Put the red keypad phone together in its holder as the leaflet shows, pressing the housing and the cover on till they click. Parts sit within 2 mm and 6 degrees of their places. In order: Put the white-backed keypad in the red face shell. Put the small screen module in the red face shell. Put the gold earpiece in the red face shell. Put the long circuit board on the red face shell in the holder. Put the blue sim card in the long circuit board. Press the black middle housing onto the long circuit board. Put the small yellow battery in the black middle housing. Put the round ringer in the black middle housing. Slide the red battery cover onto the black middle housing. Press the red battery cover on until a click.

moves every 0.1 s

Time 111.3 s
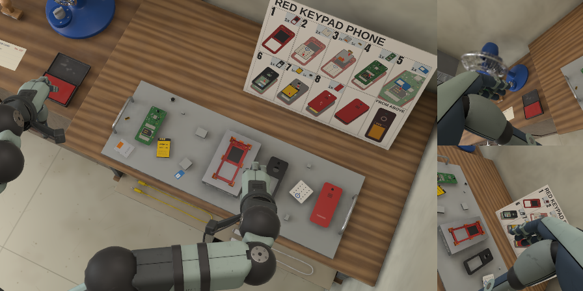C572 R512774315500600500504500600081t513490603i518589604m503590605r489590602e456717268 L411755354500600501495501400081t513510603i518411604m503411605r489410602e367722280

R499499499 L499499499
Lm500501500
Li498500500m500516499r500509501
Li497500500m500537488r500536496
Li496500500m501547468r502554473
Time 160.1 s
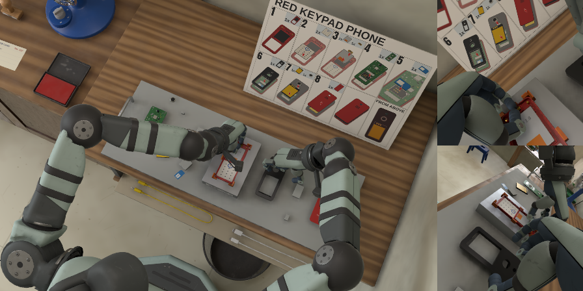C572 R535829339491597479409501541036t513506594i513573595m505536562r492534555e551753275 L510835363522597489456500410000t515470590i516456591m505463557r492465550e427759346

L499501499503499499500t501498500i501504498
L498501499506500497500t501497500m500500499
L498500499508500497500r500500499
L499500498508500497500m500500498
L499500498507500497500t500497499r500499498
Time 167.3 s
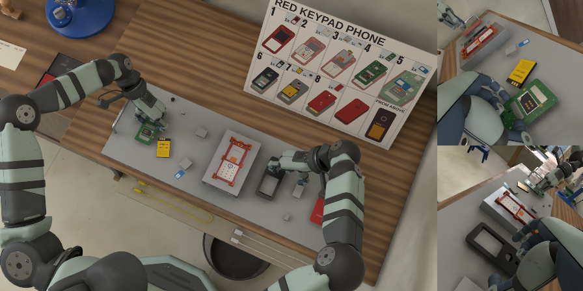C572 R538829338491597479409501541036t513506594i513573595m505536562r492534555e551753274 L451841378488597479409498542020t513484590i514438592m505464563r492466555e392761352

L499504499
hold
hold
Lt500498500i500502500
Lt501495500i501505500
Lt501492500i501508500
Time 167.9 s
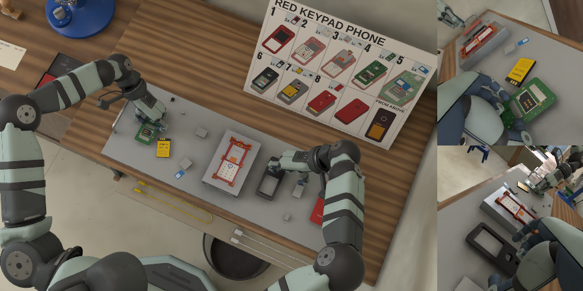C572 R538829338491597479409501541036t513506594i513573595m505536562r492534555e551753274 L451841378489597479409499542018t514482590i514440591m505464563r492466555e392762353

Lt501490500i501510500
Lt500501500i500501500m500500499
Lt500499498i500502498m500500498r500500498
Lt500498498m500500497
Lt500496499i500504499m500500497r500500497
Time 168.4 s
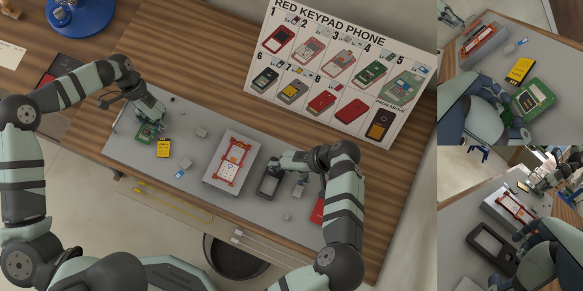C572 R538829338491597479409501541036t513506594i513573595m505536562r492534555e551753274 L451841378489597479409498542014t514480590i514443591m505464561r492466554e392762353

Lm500500497
Lm500500497r500500498
Lr500500498
L500498498m500500497r500500498
L505486496
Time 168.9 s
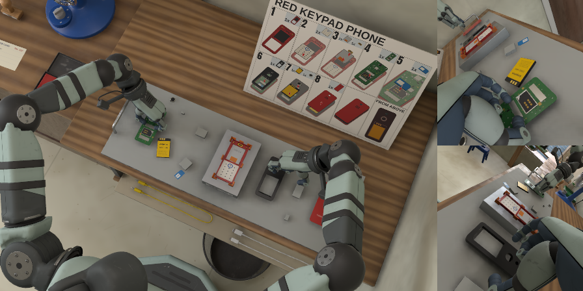C572 R538829338491597479409501541036t513506594i513573595m505536562r492534555e551753274 L451841378488597479409498542013t514479591i514443592m506464556r492466550e392762353

L512474493r500499498
L527477486e511494499
L540488480i501504498m500499499e519501502
L546494477e525504503
L546496477
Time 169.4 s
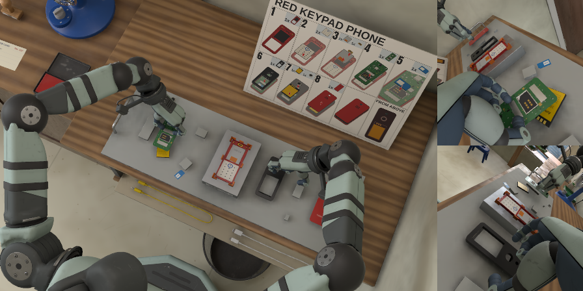C572 R538829338491597479409501541036t513506594i513573595m505536562r492534555e551753274 L467833370488597479409498542014t514479591i514443592m506463554r492465548e399759352

L547496476500500500500
L546496476
L546495476
L546495477
L544497478
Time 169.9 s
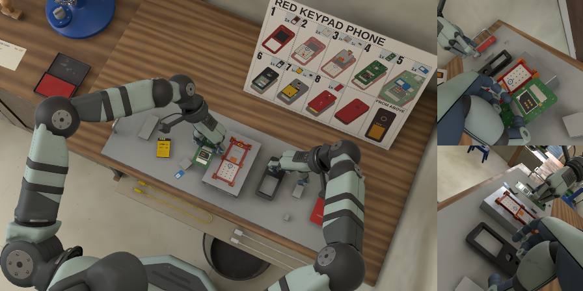C572 R538829338491597479409501541036t513506594i513573595m505536562r492534555e551753274 L492831357488597479409498542014t514479591i515443591m506463554r492465548e415760351

L539498480
L527504486
L514510492
L504509497
hold
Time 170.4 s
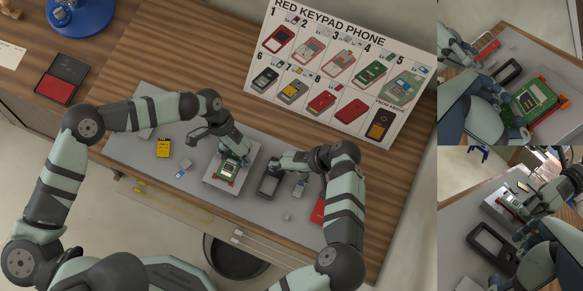C572 R538829338491597479409501541036t513506594i513573595m505536562r492534555e551753274 L505834351488597479409498542014t514479591i515443591m506463554r492465548e426764348

hold
hold
hold
hold
L498499500
L497499500
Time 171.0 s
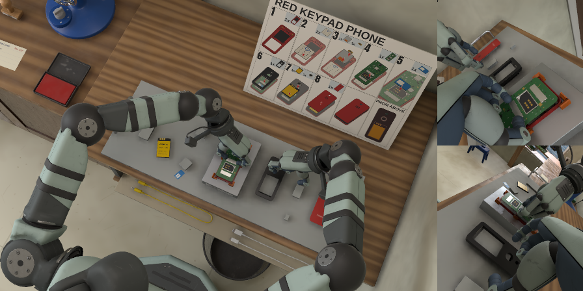C572 R538829338491597479409501541036t513506594i513573595m505536562r492534555e551753274 L505834351488597479409498542014t514479591i515443591m506463554r492465548e426764348

hold
hold
hold
L500500499500500501500
L500501499
L500503499499500501500
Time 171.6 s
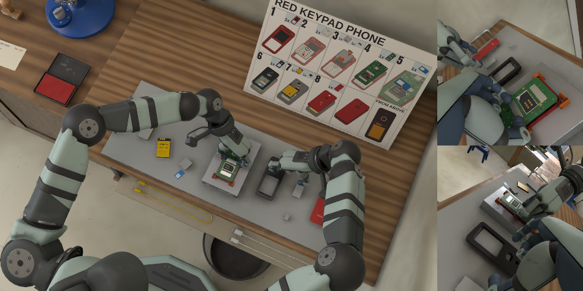C572 R538829338491597479409501541036t513506594i513573595m505536562r492534555e551753274 L505834351487597478409497542014t514479591i515443591m506463554r492465548e427764348

L499503499
L499502499
hold
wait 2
L499500499
L499501499
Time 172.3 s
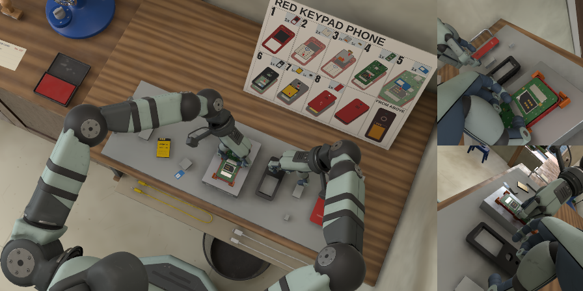C572 R538829338491597479409501541036t513506594i513573595m505536562r492534555e551753274 L505835351487597478409497542014t514479591i515443591m506463554r492465548e427765348

hold
L498501500
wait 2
L499500499t500497499i500503499r500499500
Lt500499500i500501500r500499500
Lt500501500i500499500r500501500
Lr500501500
Lt500502500i500498500
hold
Lt500503500i500497500
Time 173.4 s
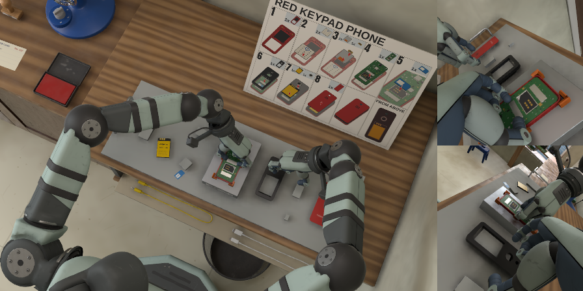C572 R538829338491597479409501541036t513506594i513573595m505536562r492534555e551753274 L505836351487597478409497542016t514481591i515442591m506463554r492465548e427765348

Li499497500
L498498499t499503500i499497500
L499492499t499501500i499497501
R499499499 L499486500m500500501r500500501
L499488500t500499500i500500501m500501504r500501504
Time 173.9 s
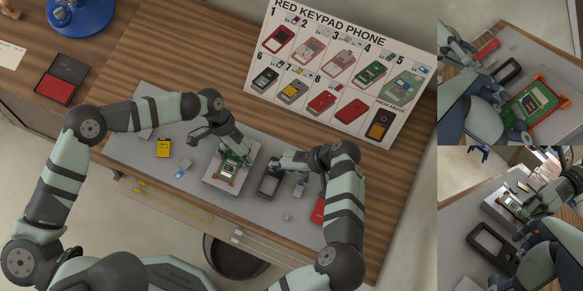C572 R538829338491597479409501541036t513506594i513573595m505536562r492534555e551753274 L505833351487597478409497542020t513483591i514439592m506463554r492465549e427763348

Li500501500m500500505r500501505
Lm500500505r500500505
Lm500500504r500500503
L498499499500499500500t500498500i500502500m500500503r500500502
L496499498500495500500t501495500i501504500
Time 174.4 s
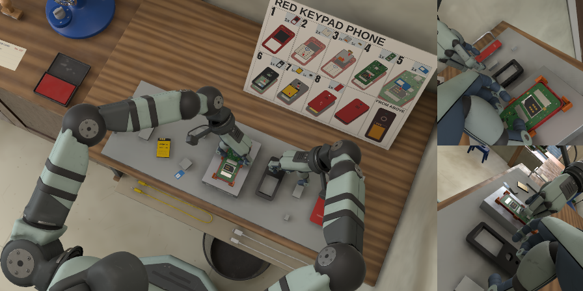C572 R538829338491597479409501541036t513506594i513573595m505536562r492534555e551753274 L505832351487597478409497542018t513482591i514440592m505463561r492466555e427763348

L494498498500489500500t501494499i501506498e485502506
L491498498500485500500t501500500i500501500
L490499498501483500500t500499500i500501500
L490499498501482500500t500494498i501508498m500500499r500500499
L491499497500482500500t500501500i500501500m500500501r500500501
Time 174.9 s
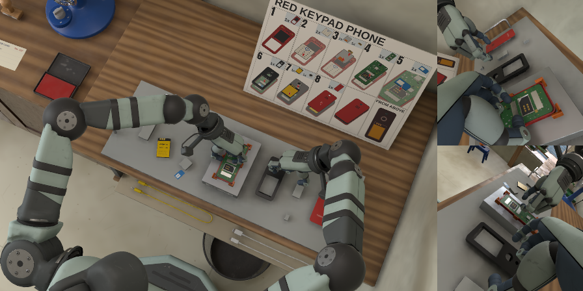C572 R538829338491597479409501541036t513506594i513573595m505536562r492534555e551753274 L502831350493597476401497516010t514477590i515445591m506463562r492466555e416762351

L491500497500481499500t500500501i500498501
L491499497501481499500t500502501r500500501
L490499498501482500500
L490500498500481500500
L491500497500481500500
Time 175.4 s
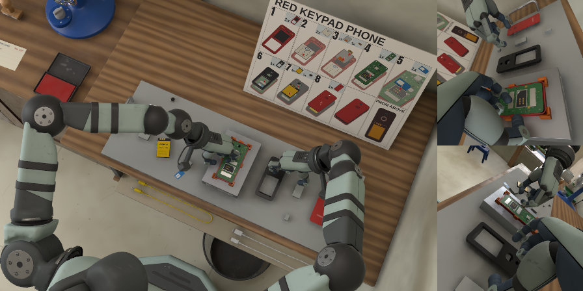C572 R538829338491597479409501541036t513506594i513573595m505536562r492534555e551753274 L498832349503597475402498480012t514477591i515444592m505463563r492466556e406760352

L491499497500481500500
L491499497500482500500e493499500
L490499497500482500500e495499500
L490500497501481501500e498496499
L491499497501481501500
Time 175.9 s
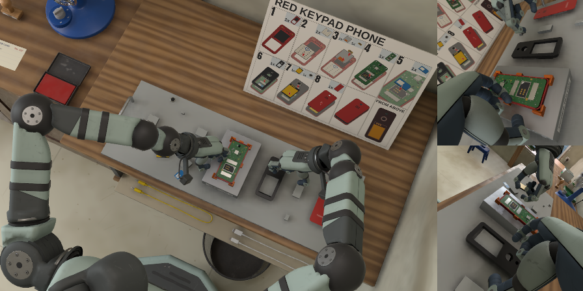C572 R538829338491597479409501541036t513506594i513573595m505536562r492534555e551753274 L493831348511597478415498448012t514477591i515443592m505463563r492466556e402758352

L491499496501482500500
L491500496500481500500
L491500497500481500500
L491499497501481500500
L490500497501481501500
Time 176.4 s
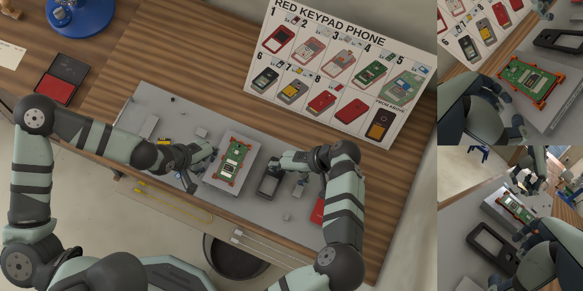C572 R538829338491597479409501541036t513506594i513573595m505536562r492534555e551753274 L489831347518597484438498421012t514477591i515443592m505463563r492466556e406753349

L491499497500481501500
L491499497500481500500
L491499496500481500500
L491500497500481500500
L491499497501481500500
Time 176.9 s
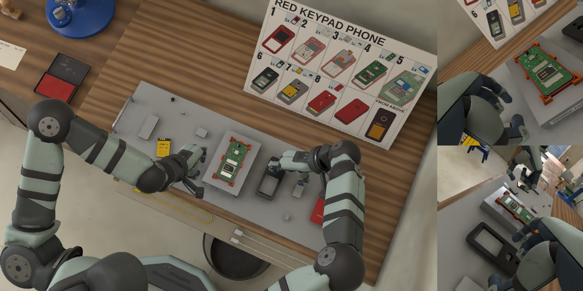C572 R538829338491597479409501541036t513506594i513573595m505536562r492534555e551753274 L485831346522597490469498405012t514477591i515443592m505463563r492466556e416747344

L491499497501481501500e524488483
L491499496500481501500e524486480
L491500496500481500500e523485477
L491500497500481500500e522487477
L491499497500481500500e521488476
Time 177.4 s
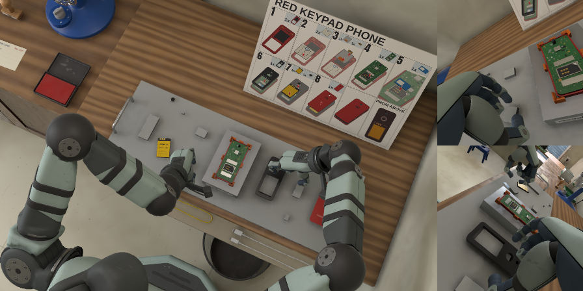C572 R538829338491597479409501541036t513506594i513573595m505536562r492534555e551753274 L480832345523597499504498400012t514477591i515443592m505463563r492466556e428740332

L491499497500481500500e519491478
L491499497500481501500e518492477
L491499497500481501500e516495481
L491499497500481500500e513500487
L491500497500482500500e511504493
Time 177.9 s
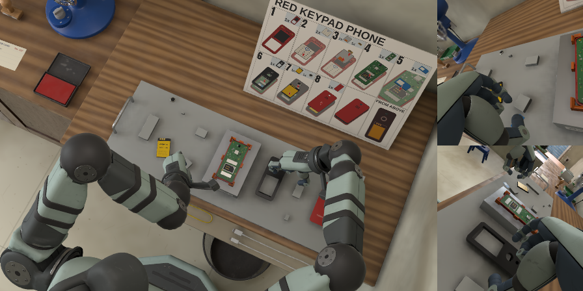C572 R538829338491597479409500541036t513506594i513573595m505536562r492534555e551753274 L476831343522597507539498408012t514477591i515443592m505463563r492466556e436736322

L491500497500482501500e511503492
L492500497500481501500e512503492
L492504497501482500500e512506495
L493510497500485500500
L495517498500490500500
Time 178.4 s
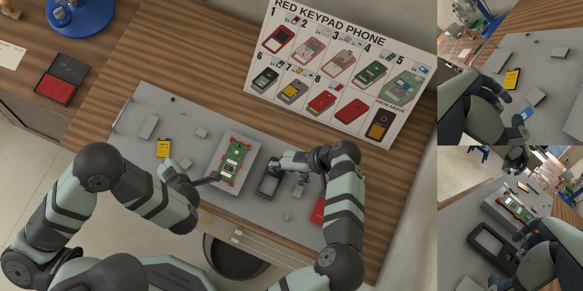C572 R538829338491597479409501541036t513506594i513573595m505536562r492534555e551753274 L472834342518597514566499425012t514477591i515443592m505463563r492466556e442738319

L497519499
L498513499500499500500
hold
hold
hold
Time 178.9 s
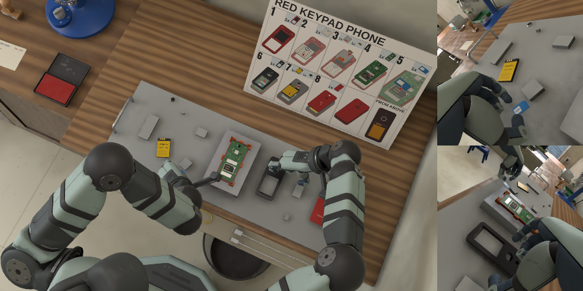C572 R538829338491597479409501541036t513506594i513573595m505536562r492534555e551753274 L472839342517597515569499428012t514477591i515443592m506463563r492466556e445742320

L497505504
L495510507
L495511505
L497509502
L498506500
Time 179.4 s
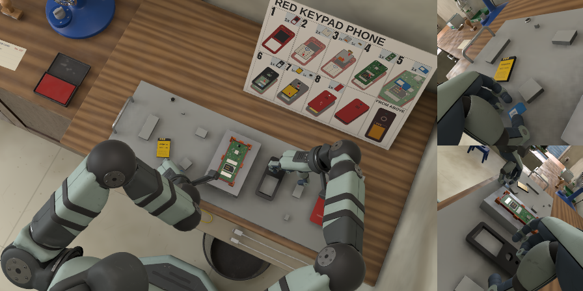C572 R538829338491597479409501541036t513506594i513573595m505536562r492534555e551753274 L470844345517597514569499428012t514477591i515443592m505463563r492466556e446745322

hold
hold
Lt500498500i500501500
Lt500495500i500505500
hold
hold
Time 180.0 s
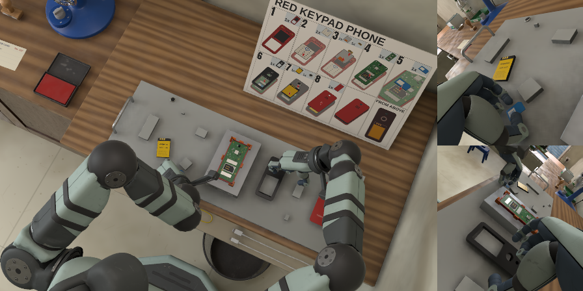C572 R538829338491597479409501541036t513506594i513573595m505536562r492534555e551753274 L470844345517597515569499428006t514474590i515447591m506463563r492466556e447745322

Li500504500
Li500504500
Lt500498500i500504500
Lt500502500i500501500
Lt500499499i500502499m500500498r500500498
Lt501497498i501504498m500500497
